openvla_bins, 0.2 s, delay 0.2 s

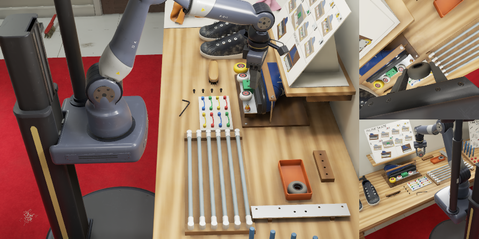R 246 -132 1606, 2 77 64, -33 61 -72, 56. Base. Camera 1144, -4 -77 -63

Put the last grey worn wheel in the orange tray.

139 162 120 129 145 142 124 128 128 128
